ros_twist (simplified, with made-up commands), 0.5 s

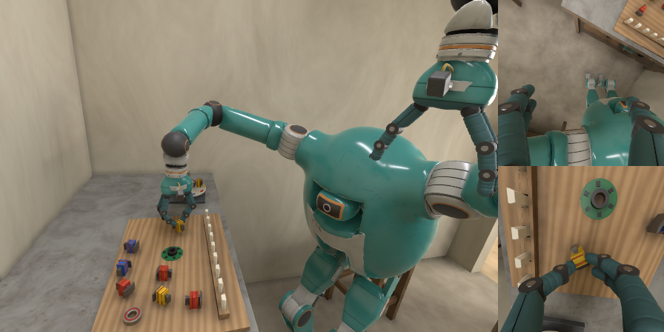R 492 -298 862, -1 1 -100, 98 -20 -1, 15, tips 0 -15 145, 12 13 147, -12 23 147. L 301 219 1180, 0 0 -100, 0 -100 0, 126, tips 0 75 145, 12 -74 147, -12 -74 147. Base. Camera 736 333 1286, -59 -73 -34, -80 60 8

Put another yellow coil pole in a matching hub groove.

right_twist: {linear: {x: -0.079, y: -0.178, z: 0.186}, angular: {x: 0.00, y: 0.00, z: 0.03}}
right_gripper: {position: 0.000}
right_thumb: {thumb_x: 0.000, thumb_y: 0.000, thumb_z: 0.000}
right_index: {index_x: 0.000, index_y: 0.000, index_z: 0.000}
right_middle: {middle_x: 0.000, middle_y: 0.000, middle_z: 0.000}
left_twist: {linear: {x: 0.000, y: 0.000, z: 0.000}, angular: {x: 0.00, y: 0.00, z: 0.00}}
left_gripper: {position: 0.126}
left_thumb: {thumb_x: 0.000, thumb_y: 0.000, thumb_z: 0.000}
left_index: {index_x: 0.000, index_y: 0.000, index_z: 0.000}
left_middle: {middle_x: 0.000, middle_y: 0.000, middle_z: 0.000}
cmd_vel: {linear: {x: 0.000, y: 0.000}, angular: {z: 0.000}}
